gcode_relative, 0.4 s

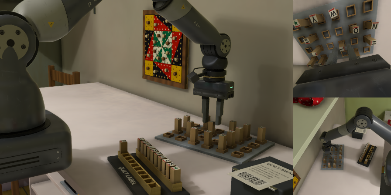R 645 23 60, 0 0 -100, -33 94 0, 32. Base. Camera -77 -730 351, 53 82 -21, 84 -54 1

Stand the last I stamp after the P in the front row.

G91 G1 X0.1 Y-0.4 Z-12.2 A0.0 B0.0 C0.0 S1.9
